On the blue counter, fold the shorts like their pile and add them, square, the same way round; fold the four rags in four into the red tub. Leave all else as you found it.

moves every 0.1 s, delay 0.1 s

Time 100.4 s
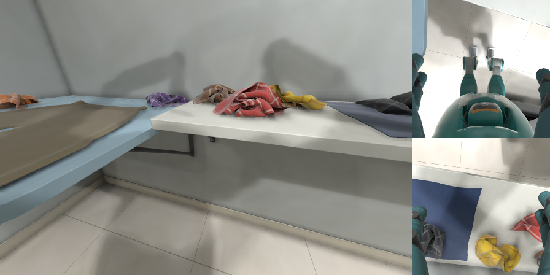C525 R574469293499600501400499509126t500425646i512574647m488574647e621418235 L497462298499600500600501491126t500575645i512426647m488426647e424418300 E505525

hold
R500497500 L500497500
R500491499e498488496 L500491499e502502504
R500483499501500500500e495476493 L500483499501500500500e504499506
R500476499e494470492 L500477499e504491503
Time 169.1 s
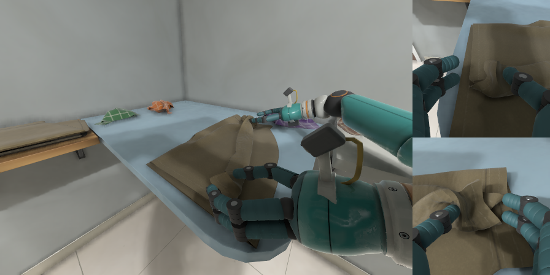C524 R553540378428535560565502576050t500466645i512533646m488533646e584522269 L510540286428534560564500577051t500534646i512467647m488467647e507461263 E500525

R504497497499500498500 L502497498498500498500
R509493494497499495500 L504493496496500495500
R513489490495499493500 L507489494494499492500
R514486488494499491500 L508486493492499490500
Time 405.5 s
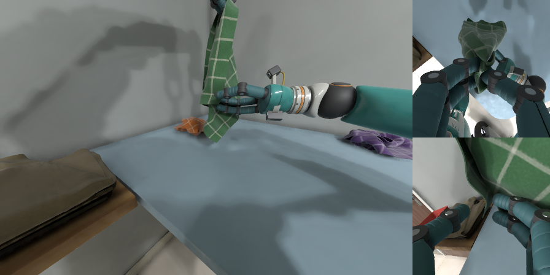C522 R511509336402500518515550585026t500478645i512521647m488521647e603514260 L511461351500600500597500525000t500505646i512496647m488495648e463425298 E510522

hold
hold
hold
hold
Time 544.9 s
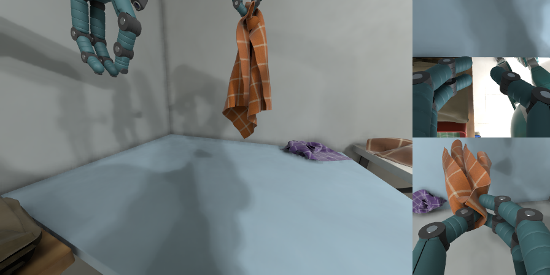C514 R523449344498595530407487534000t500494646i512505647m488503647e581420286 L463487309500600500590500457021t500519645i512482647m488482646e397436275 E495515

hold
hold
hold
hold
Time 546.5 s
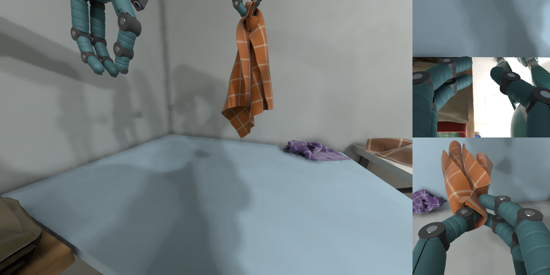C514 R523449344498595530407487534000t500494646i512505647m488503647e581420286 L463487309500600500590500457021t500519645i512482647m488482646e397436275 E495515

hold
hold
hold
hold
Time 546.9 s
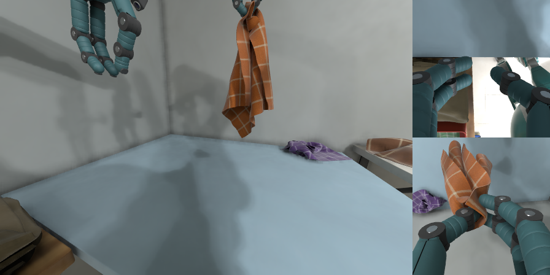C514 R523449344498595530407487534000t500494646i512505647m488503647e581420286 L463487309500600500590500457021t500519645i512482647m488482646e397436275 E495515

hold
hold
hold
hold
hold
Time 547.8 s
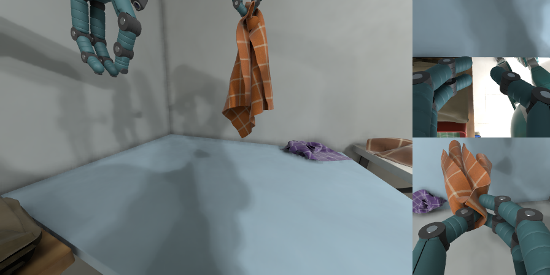C514 R523449344498595530407487534000t500494646i512505647m488503647e581420286 L463487309500600500590500457021t500519645i512482647m488482646e397436275 E495515

R500500500500501501500 L501500501499497499500t500505500i500495500m500495500
R500500500500503501500 L501501502498493497500
R500500500500505501500 L502502503497489494500
R499500500500506502500 L502502505497485493500
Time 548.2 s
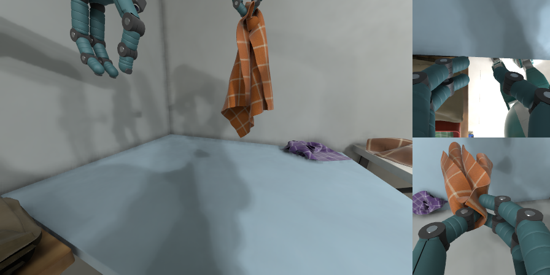C514 R523449344498595530408486536000t500494646i512505647m488503647e581420286 L464487310503600498593497464029t500524645i512478647m488478646e397437275 E495515

R499500500500507502500 L502503505497484492500
R499500500500507502500 L502503504497484492500
R499500500500507502500 L503502504496484492500
R499500500500507503500 L503502504496485492500
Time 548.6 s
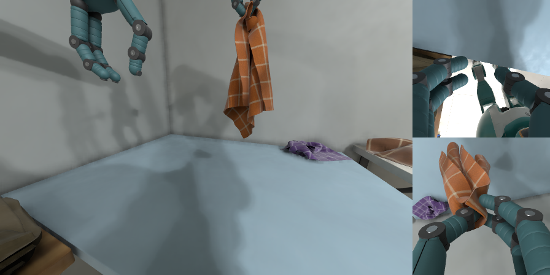C514 R523449344498595531413484546000t500494646i512505647m488503647e581420286 L465488312516599496598484488031t500524645i512477647m488477646e394439274 E495515

R500500500500507503500 L502503505497485492500
R500500500500507502500 L502503504497484492500
R499500499500506502500 L503503504496484493500
R499499499500506502500 L503502504496485493500e493501495
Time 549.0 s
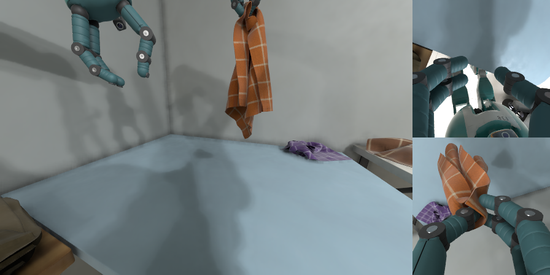C514 R522449344498595531419481555000t500494646i512505647m488503647e581420286 L467489313528596495595472513031t500524645i512477647m488477646e391442272 E495515

R500499500500507502500 L503502504497485492500
R499500500500507502500 L503503504497484492500
R499501500500507502500 L502504504496484492500
R499500500500507502500 L502503503496485492500
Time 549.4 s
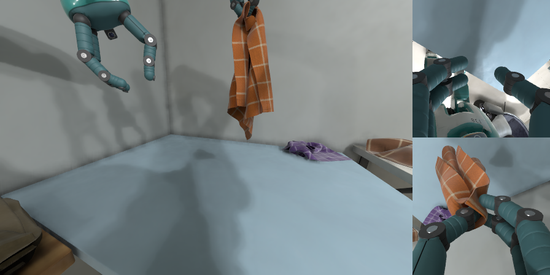C514 R522449344498595531425478563000t500494646i512505647m488502647e580420286 L468491315540592499586463536031t500524645i512477647m488477646e387444270 E495515

R500500500500507503500 L503502503496485492500
R500500500499507503500 L503502504496485492500
R500500500499506502500 L504503505494487491500
R499500500500506502500 L505504506492489489500
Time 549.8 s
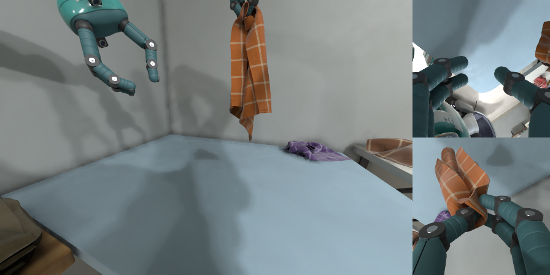C514 R522449344497595530433476570000t500495646i512505647m488502647e580420286 L470492317551586503570457557031t500524645i512477647m488477646e384446267 E495515

R499500500500507502500 L506504506491490488500
R500500500500507502500 L506504506490491489500
R500500500500507502500 L507504506490491489500
R500500500500507502500e500497497 L507504505490490488500
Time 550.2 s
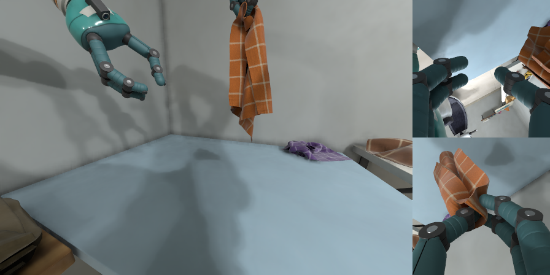C514 R522449344498595530442474577000t500495646i512505647m488502647e580420286 L473493320565576500552456573031t500524645i512477647m488477646e382450267 E495515

R499500500500507502500 L506504505491490488500e496508498
R499499499500507502500 L506504505491490489500
R499499499500506503500 L506503506491491489500
R500500500500507502500 L506504505490491488500
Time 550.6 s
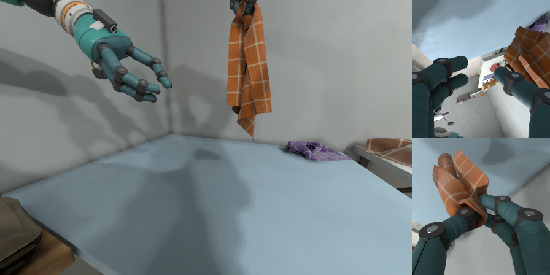C514 R521449343498595531451472582000t500495646i512505647m488502647e580419285 L476494322577564500532460586031t500524645i512477647m488477646e381454267 E495515

R500501501500507502500 L507504505490490488500
R499500500500507502500 L507504505490490489500
R499500499500507502500 L507504505491490489500
R499500500500506502500 L507504505491491488500
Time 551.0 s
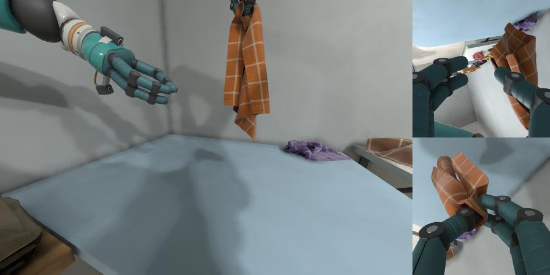C514 R521449344498595531461471587000t500495646i512505647m488502647e580419285 L480496324587550504513471595031t500524645i512477647m488477646e379460267 E495515

R499500500500506503500 L509505506491492487500
R500500500500507503500 L511504508492493486500
R500500500500507502500 L513504509493494485500
R500500500500507502500 L514504509492494484500
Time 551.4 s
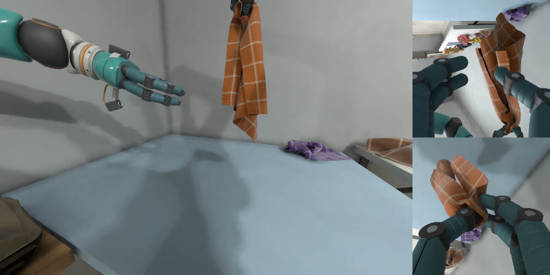C514 R521449343497595531471470591000t500495646i512505647m488502647e580419285 L484497327594532509496483598031t500524645i512477647m488477646e379468267 E495515

R499500500499507502500 L513504510492494485500
R499500500499507502500 L512504509493495486500
R499500500500505502500 L511504507494496488500
R500500500500504501500 L507503505496496491500
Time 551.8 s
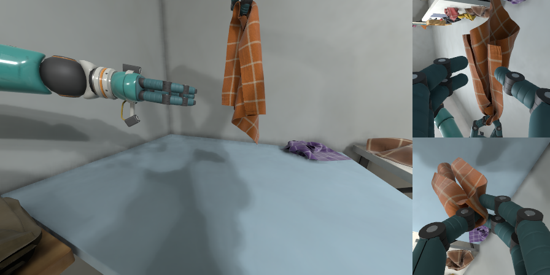C514 R521449343497595530481470593000t500495646i512505647m488502647e579418285 L490499331598513514486496599031t500524645i512477647m488477646e382482269 E495515

L504501502498498495500
hold
hold
L500500500
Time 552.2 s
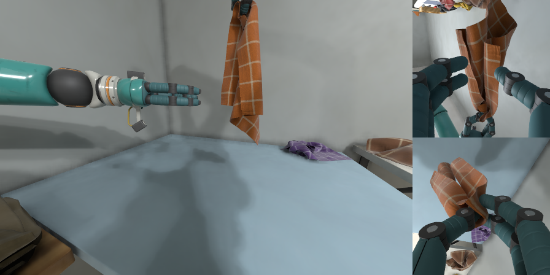C514 R521449343498595530484470594000t500495646i512505647m488502647e579418285 L492499332598507516483500599031t500524645i512477647m488477646e383488269 E495515

hold
hold
hold
hold
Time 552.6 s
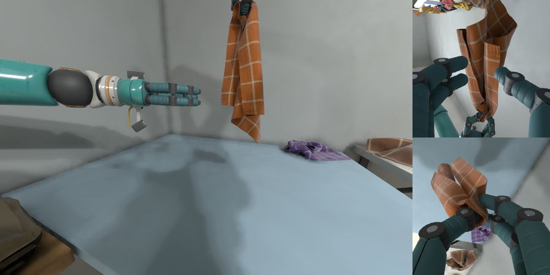C514 R521449343498595530484470594000t500495646i512505647m488502647e579418285 L492499332598507516484500599031t500524645i512477647m488477646e383488269 E495515

hold
hold
hold
hold
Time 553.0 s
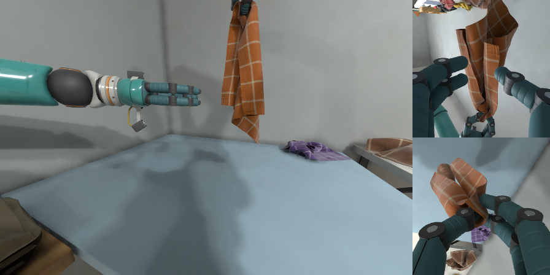C514 R521449343498595530484470594000t500495646i512505647m488502647e579418285 L492499332598507516484500599031t500524645i512477647m488477646e383488269 E495515

hold
R500500500500497500500 L502500501500501500500
R500500500501494499500 L504500502500502500500
R500500500501491497500e501498498 L507500503500503500500
R500500500500489496500 L508500504500504500500
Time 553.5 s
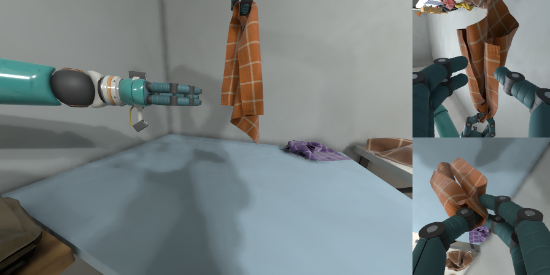C514 R521449344497595531479469593000t500495646i512505647m488502647e580419285 L493499333599507515485500599031t500524645i512477647m488477646e384488270 E495515

R500499499500488496500 L508500505500505500500
R500500500500488496500 L509500504500505499500
R500500500500488496500 L509500504500505499500
R499500500500487496500 L509500504500505500500
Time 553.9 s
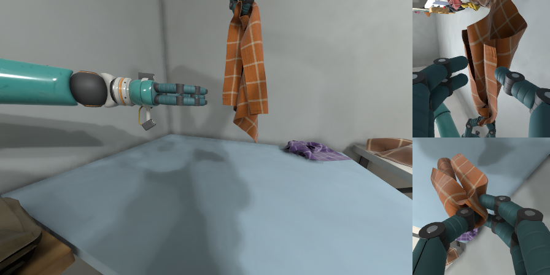C514 R521449343497595531461471587000t500495646i512505647m488502647e580418285 L497499334599506508492500600031t500524645i512477647m488477646e389488274 E495515

R499499500501487496500 L509500504500505500500
R500500500501487496500 L509500504500505500500
R501500500500487496500 L509500505500504500500
R500500500500488496500m500477486 L509500505500504500500
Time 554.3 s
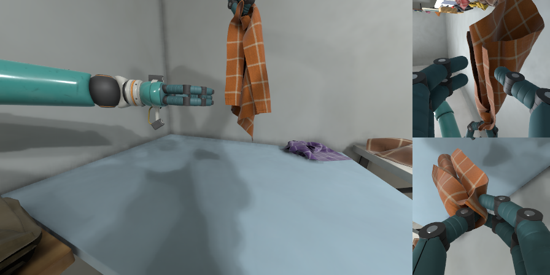C514 R520449343497595531443473577000t500495646i512505647m488503647e580419285 L501499336600506500500500600031t500524645i512477647m488477646e395489279 E495515

R500500500500490497500 L507501504500504500500
R500500499500493498500 L505500502
L503500501500501499500
R500500500500499499500
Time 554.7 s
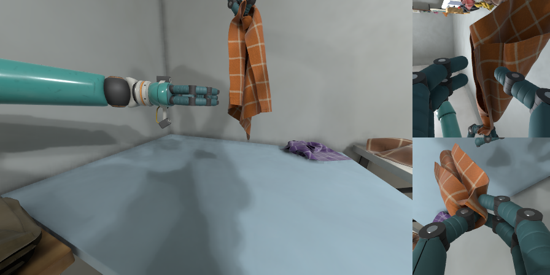C514 R520449343497595531431476568000t500495646i512505647m488503647e580420286 L504499337600506495505500600031t500524645i512477647m488477646e400489282 E495515

L499500500500500500500
hold
hold
hold
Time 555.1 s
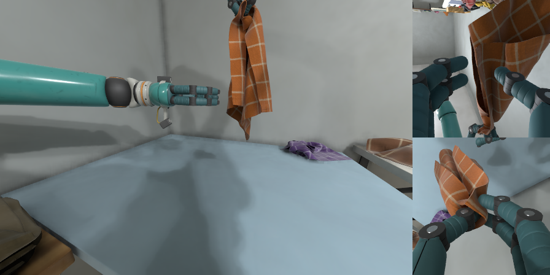C514 R521449343497595531430476567000t500495646i512505647m488503647e580420286 L504499338600505494506500600031t500524645i512477647m488477646e400489282 E495515

hold
hold
hold
hold
